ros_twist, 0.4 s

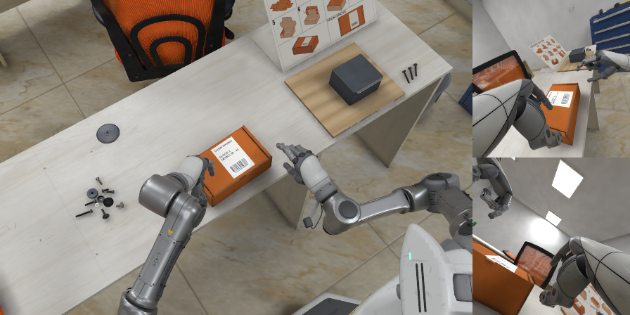R 573 -76 103, 86 7 -51, 51 0 86, 36, tips 13 15 134, 17 87 135, 7 47 80, -10 43 71. L 591 156 155, -8 -23 -97, -69 71 -11, 31, tips 13 -18 134, 17 -84 135, 7 -47 80, -11 -44 71. Base. Camera 95 367 1302, 40 -24 -88, -53 -85 -1

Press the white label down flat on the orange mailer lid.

right_twist: {linear: {x: 0.000, y: 0.001, z: 0.000}, angular: {x: 0.00, y: 0.00, z: 0.00}}
right_gripper: {position: 0.037}
right_thumb: {thumb_x: 0.000, thumb_y: 0.000, thumb_z: 0.000}
right_index: {index_x: 0.000, index_y: 0.000, index_z: 0.000}
right_middle: {middle_x: 0.000, middle_y: 0.000, middle_z: 0.000}
right_ring: {ring_x: 0.000, ring_y: 0.000, ring_z: 0.000}
left_twist: {linear: {x: -0.046, y: 0.189, z: 0.041}, angular: {x: 0.05, y: 0.18, z: 0.66}}
left_gripper: {position: 0.031}
left_thumb: {thumb_x: 0.000, thumb_y: 0.000, thumb_z: 0.000}
left_index: {index_x: 0.000, index_y: 0.000, index_z: 0.000}
left_middle: {middle_x: 0.000, middle_y: 0.000, middle_z: 0.000}
left_ring: {ring_x: 0.000, ring_y: 0.000, ring_z: 0.000}
cmd_vel: {linear: {x: 0.000, y: 0.000}, angular: {z: 0.000}}
